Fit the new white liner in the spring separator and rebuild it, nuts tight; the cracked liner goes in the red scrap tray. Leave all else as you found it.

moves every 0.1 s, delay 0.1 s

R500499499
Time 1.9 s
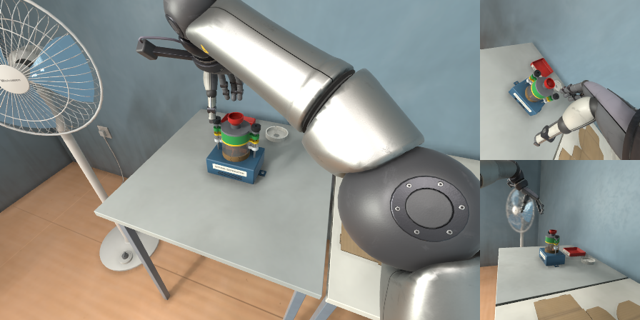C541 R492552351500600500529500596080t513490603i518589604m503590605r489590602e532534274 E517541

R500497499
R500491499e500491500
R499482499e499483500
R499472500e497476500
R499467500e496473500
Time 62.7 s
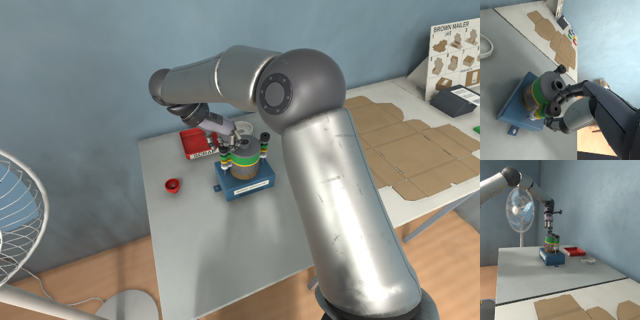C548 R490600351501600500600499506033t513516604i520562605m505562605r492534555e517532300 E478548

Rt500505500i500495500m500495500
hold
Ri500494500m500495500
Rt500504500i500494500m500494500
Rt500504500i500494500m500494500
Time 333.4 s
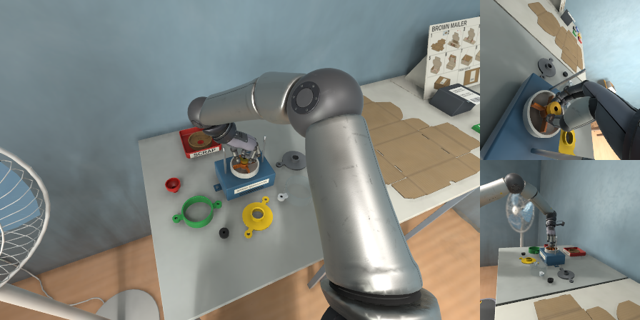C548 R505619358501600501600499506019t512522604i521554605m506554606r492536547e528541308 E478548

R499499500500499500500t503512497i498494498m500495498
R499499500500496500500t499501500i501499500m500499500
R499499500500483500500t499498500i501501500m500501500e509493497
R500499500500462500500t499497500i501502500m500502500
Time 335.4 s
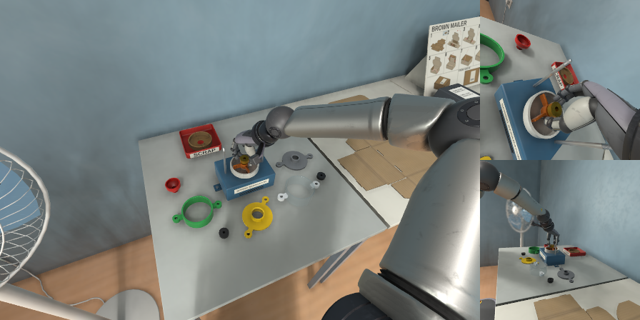C548 R504619358501600500422501563033t512516605i520562606m506563606r492534555e574546299 E478548

R500498499500448500500
R499498499500442501500
R499499499500435501500
R498499499500428501500
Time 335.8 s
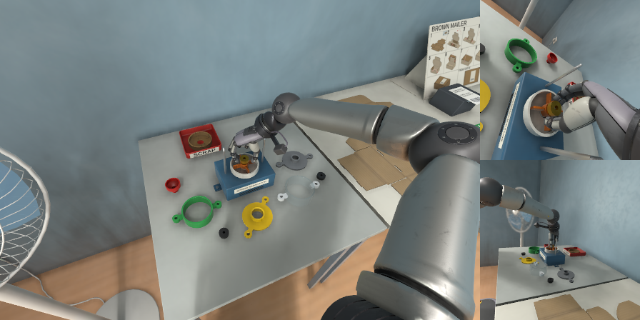C548 R505619358502600500401502512033t512516605i520562606m506563606r492534555e574557304 E478548

R498499498500425501500
R498499498499424501500
R498499498499424500500
R498498498499440500500
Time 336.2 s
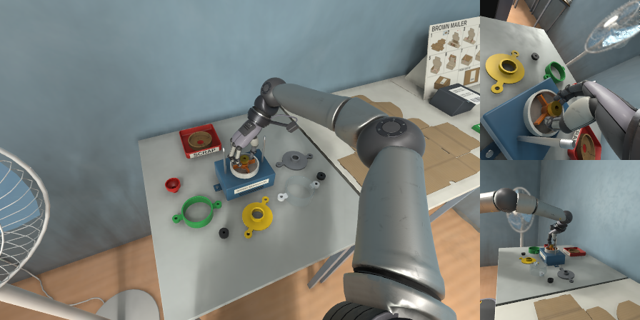C548 R505619358501600501423502437033t512516605i520562606m506563606r492534555e557562313 E478548

R499498498499463500500
hold
hold
hold
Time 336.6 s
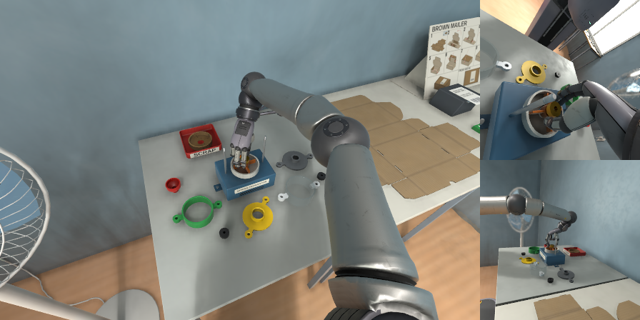C548 R504619358500600500465500406033t512516605i520562606m506563606r492534555e543564316 E478548

hold
Rt500506500i500494500m500494500
hold
Rt500506500i500494500m500493500
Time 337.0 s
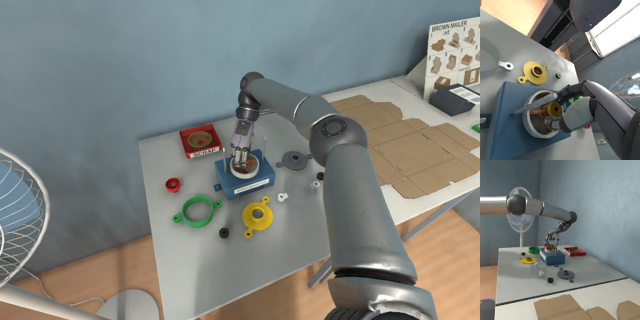C548 R504619358500600500466500406031t512517605i520561606m505562606r492534555e542565316 E478548

Rt500503500i500494500m500493500
Rt500500499i500494499m500496499
Rt501506498i499496499m500496498
Rt501515496i499494498m499494497r500500498
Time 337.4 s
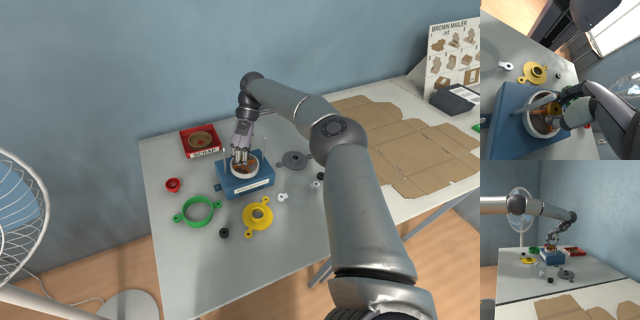C548 R504619358500600500466500406022t512520605i521554606m506555606r492534555e542564316 E478548

Rt502522494i498491497m499491496
R499499500501507500500t502521494m499490496r500500497e508501499
R499499499501529500500i498490497m500489496
R499499499501552500500r500500498
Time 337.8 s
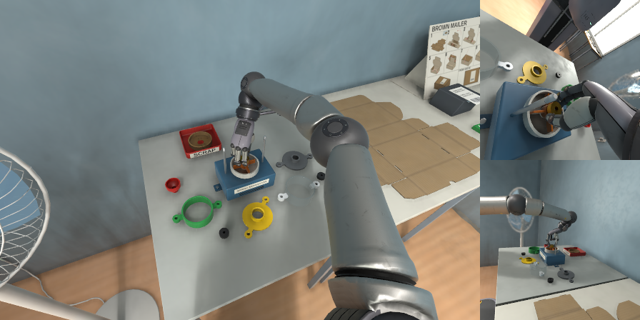C548 R504619358500600501462501407019t513523604i520555606m505555606r492534553e542564316 E478548

R499499499501568500500r500500498
R500499499500576501500i498489496r500500498e571490474
R500499499500578501500
R499499500501575502500r500500498
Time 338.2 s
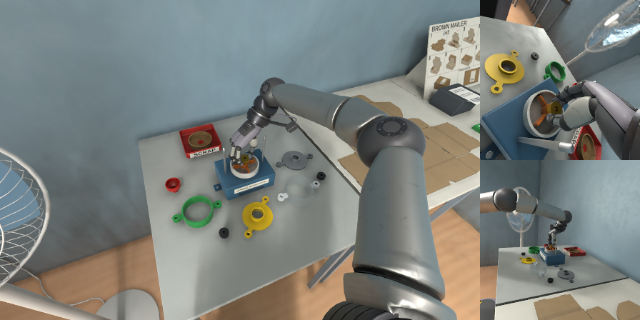C548 R504619358502600501411503455019t512523604i520554605m505555606r492534550e560561312 E478548

R499499499501568502500
R499499499501560503500
R499499499501555503500t502519494r500501499e514473481
R499499499501551502500
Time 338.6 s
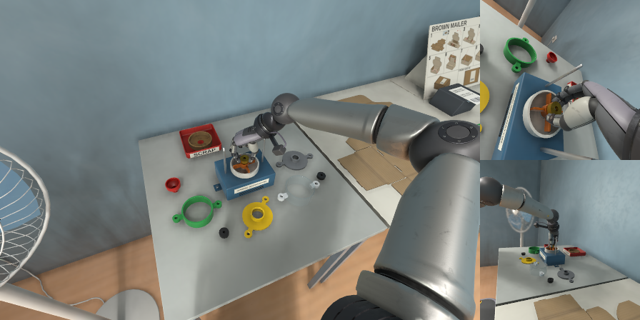C548 R504619358502600501406502535019t512523604i520554605m505555606r492534548e576554301 E478548

R498499499501547502500
R499499499500543501500r500501499
R500499500500540501500e449438491
R500499500500538501500
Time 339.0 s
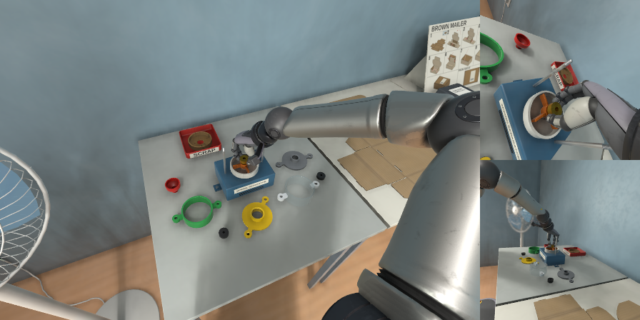C548 R504620358502600501431500572019t511523604i520554605m505555606r492535548e571542299 E478548

R500499499500537501500
R500499499501540501500t503514496i499493498m500492497
R500499500501544501500
R500499500501552501500t503516495i499492498m500491496
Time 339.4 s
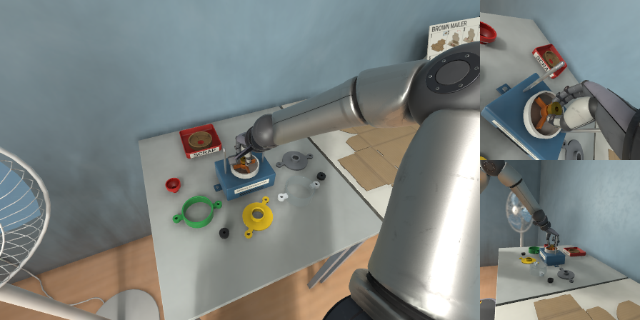C548 R504620358501600500466500594019t511523604i520554605m505555606r492536547e557529297 E478548

R500499500501559501500t503518494i498490497m499490495
R500499500501567501500t502514496i498492498m499492497
R500499499501572500500
R499499499501576500500t502516495e445513513
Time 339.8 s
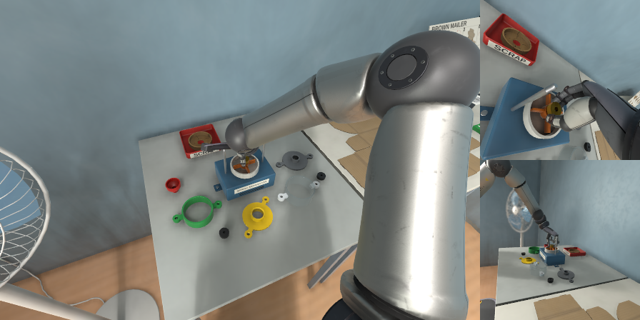C548 R505620358500600500530500595019t512522604i520554605m505554605r492536547e545527299 E478548

R499499498501577500500t503519495i499492498m500492497
R499499498501578501500t503521493i499492497e457529517
R499499498501578501500t503522493i499491497m500491496
R499499498500563501500
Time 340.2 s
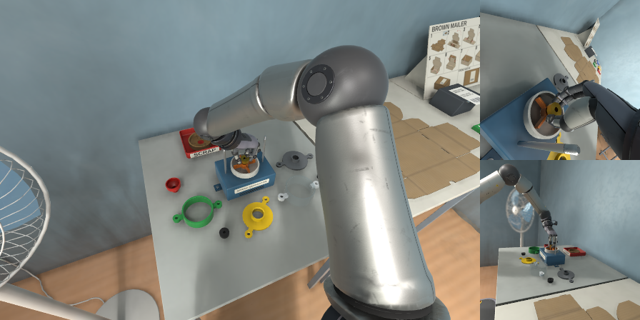C548 R505619358501600501596499529019t511522604i520553605m505554605r492536547e526535304 E478548

R498499498500540500500
Rt505518495i498493498m500491497
Rt507518495i498492498m500490496
Rt508520494i497491497m500489495
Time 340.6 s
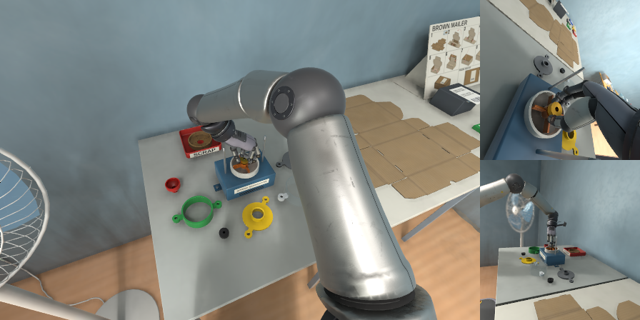C548 R504619358501600501600499496018t509523604i521553605m505555606r492536547e521540306 E478548

hold
Rt505514497i498493498m499492497
R500499498500496501500t501504499i500498499m499497499
R500499498500490500500t500499500i501501500m500501500e507495499
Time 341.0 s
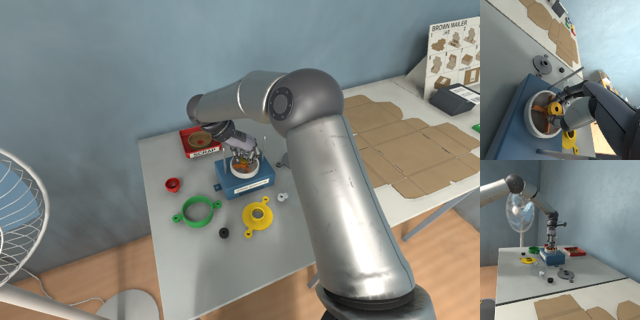C548 R504619358501600501600499495019t510523604i520554606m506556606r492536547e521540306 E478548

R500499498500477500500t500498500i500502500m500502500
R499499499500465500500t500497500i500503500m500504500
R499499499499456500500t500496500i500505500m500505500
R499499499499455500500t501494500i499507500m500505500r500499504e520480490
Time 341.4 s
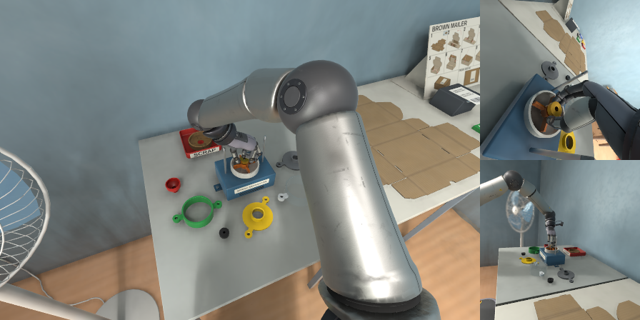C548 R504619358501600501598499521025t509520604i521557606m505559606r492536547e524537305 E478548

R499499498499467500500t502497500i499505500
Rt503499500r500499505
Rm500500499r500499505
hold
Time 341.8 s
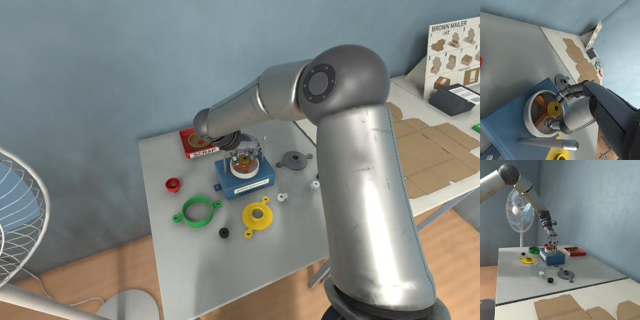C548 R504619358501600500585499553033t512517604i520563606m505563606r492534553e529532303 E478548

hold
Ri500499500
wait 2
R501499500t500505500i500494499m500496500
hold
Ri500495500m500496500
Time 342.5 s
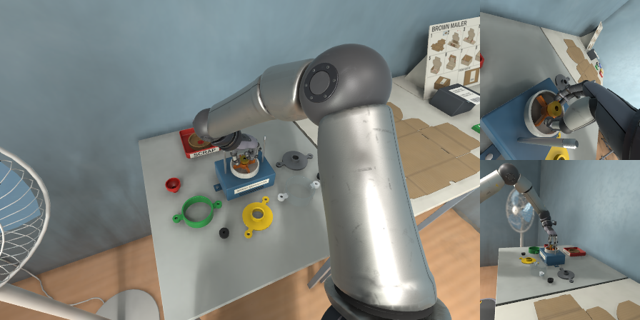C548 R504619358501600500585499553031t512517604i520561605m505562605r492534555e529532303 E478548

Rt500504500i500496500m500496500
Rt500499500i500496500m500496500
Ri500499500m500496500
Ri500501500m500496500
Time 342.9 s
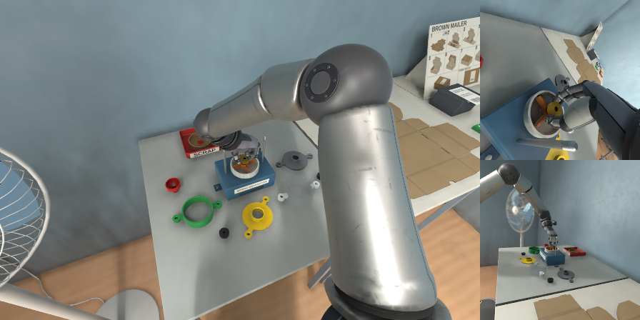C548 R505619358501600500585499553023t512520605i520555605m505556605r492534555e529532303 E478548

R500499499t502522493i498490497m499492497r500500499
Rt505540481i497480492m499483491r500500498
Rt505540480i497480492m499482490
Ri497480492m499482491r500500498
Rr500500498
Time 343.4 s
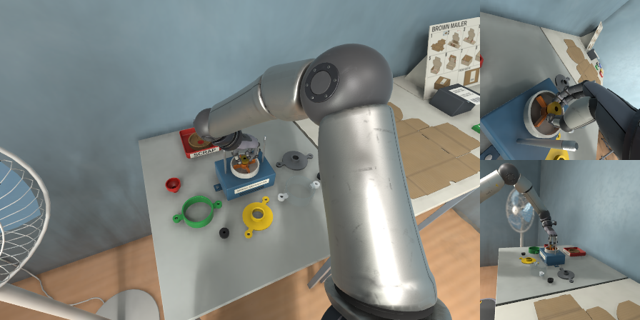C548 R505619358501600500585499553018t512523604i521553605m505554604r492534553e529532303 E478548

Rt507542475i495478490m501480490r500500498
Rt507545470i493475488m504482490r500500498
Rt508548464i492472485m503480487r500500498
Rr500500498
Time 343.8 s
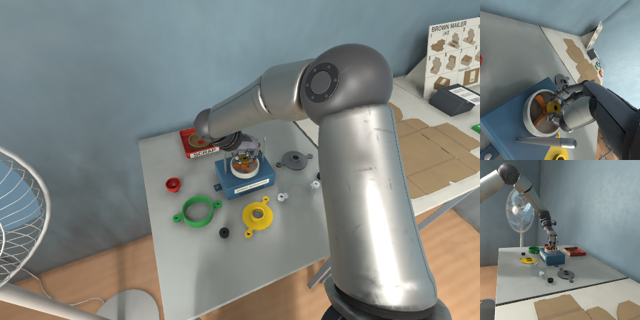C548 R505619358501600500585499553015t514524604i525553605m504551604r492534551e529532303 E478548

Rm499479487r500500498
Ri493471484r500501498
hold
R499499502501505500500
R499499502501509500500
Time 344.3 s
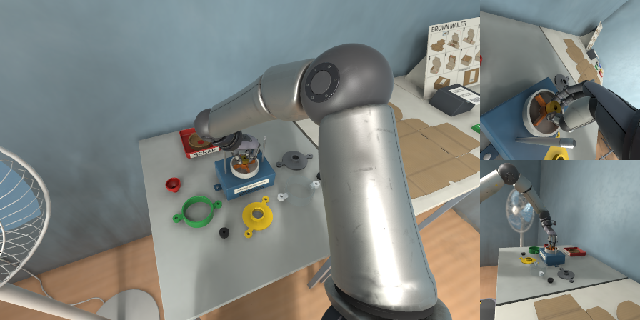C548 R505619358501600500585499553015t513524604i522554605m504551604r492535548e529531303 E478548

R499499502500513500500r499501499
R500499502500515500500
R500499501500516501500
R500499501500516500500
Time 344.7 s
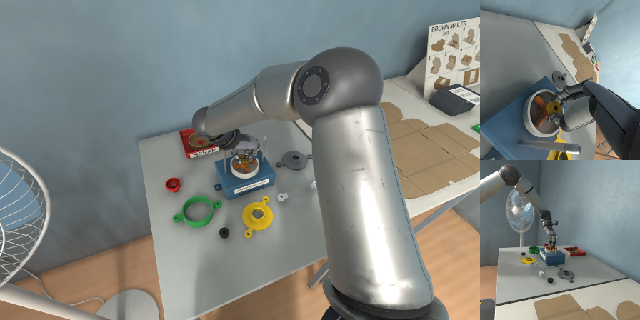C548 R505619358501600500590499543016t510525604i522554605m504552604r491536547e527533304 E478548

R500499501500516500500
R501499500500516500500e496509505
R501499499500516500500i493471484m499475485
R501499499500515501500
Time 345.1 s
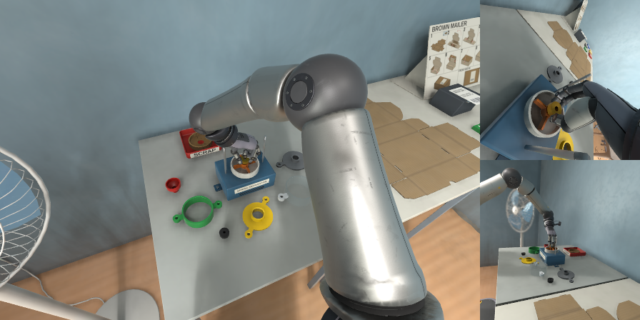C548 R505619358501600500596499527015t506525603i522552605m504554604r491536547e525535305 E478548

R501498499500511500500
Rt518547465m499477486
R500498500500503500500
hold
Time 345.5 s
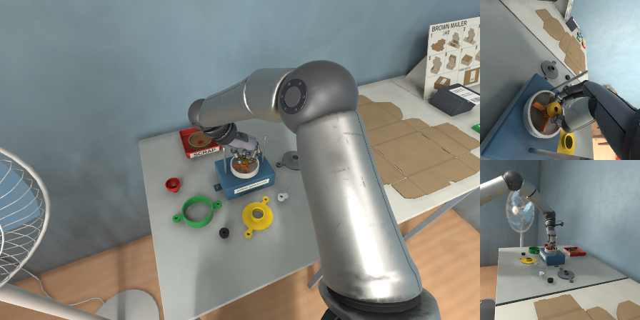C548 R505619358501600500599499513014t504526603i522552605m505553604r491536547e524537306 E478548

Rt519547464i494471483
R500498499
hold
Rt520547463
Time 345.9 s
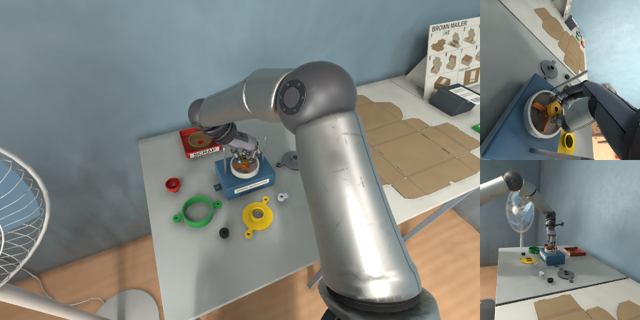C548 R505619358501600500599499513014t504525603i521552605m504552604r491536547e524537306 E478548

hold
hold
R500499500500497500500t512530487i497484493m500488494
R500499500500492500500t499500500i500499500m500500501
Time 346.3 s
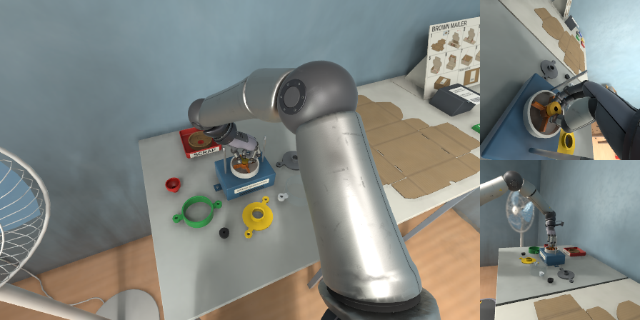C548 R505619358501600500599499513015t506525603i521553605m504552604r491536547e524537306 E478548

R500499500500482500500t499499500i500501500m500502500
R500499500500472500500t499498499i499503500m500503500e514487494
R499499499500464500500t499498499i499503500m500503500
R499499499500463500500t501493499i500508500m500508500r500499502
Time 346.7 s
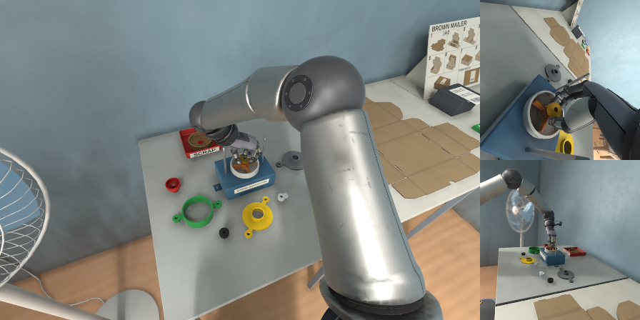C548 R505619358501600500596499528021t505521604i521555605m504555604r491536547e525535304 E478548

R499499499500472500500t505493501i500507500m501508501r500499504
Rt506496501i499504500m501505501r501498505
Rt505500501i499501500r501499505
Rt503502501r500499504
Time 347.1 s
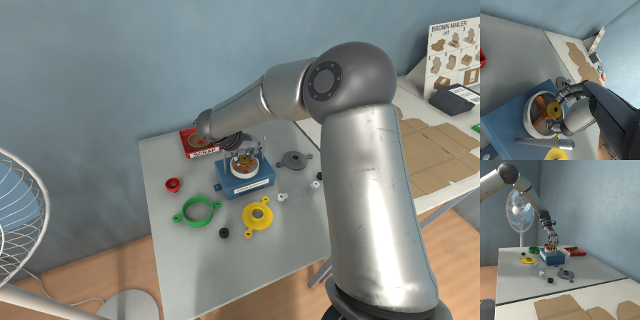C548 R505619358500600500581499558035t509514604i521562605m504562605r491534551e530531302 E478548

Rm501500500r500500503
hold
hold
R499499498t501505500i500496500m500495500
hold
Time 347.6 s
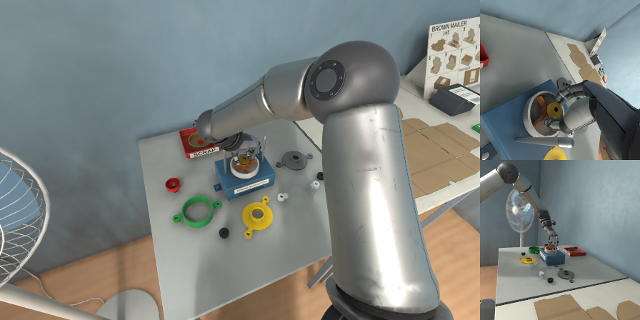C548 R505619358500600500581499559033t512516605i520562605m505562605r492534555e530531302 E478548

Rt501505500i500496500m500495500
Rt500505500i500496500m500495500
Rt500505500i500496500m500495500
Rt500499500i500496500m500499500
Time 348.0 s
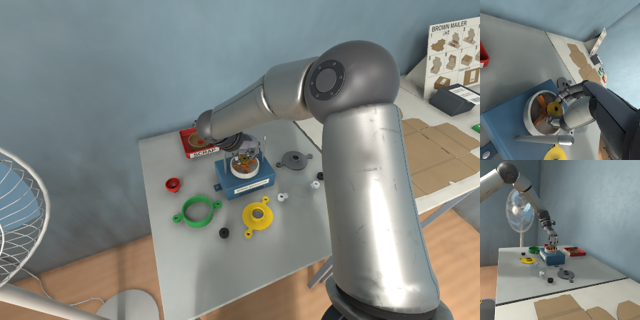C548 R504619358500600500581499559022t513521605i520556605m505556606r492534555e530531302 E478548

Rt501511497i499496499m500495498
Rt504533486i498485495m499484493r500500498
Rt507548469i496476489m499476486
Rt509550463i496473487m499474484r500500497
Rt509549463i494473486m499473484
Rm500473484r500500498
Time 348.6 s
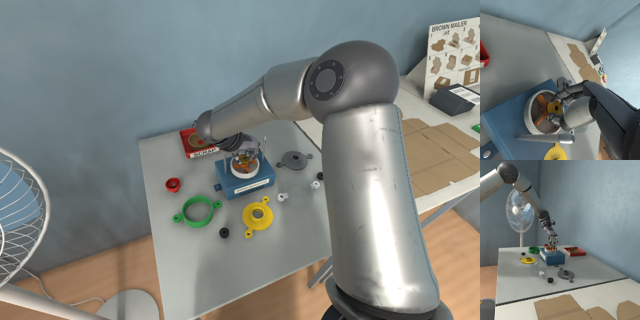C548 R504619358500600500581500559016t513525604i523553605m504554605r492534553e530531302 E478548

Rr500500498
Rr500500498
hold
Ri494472486r500500498
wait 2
R500499500500504500500r500501499
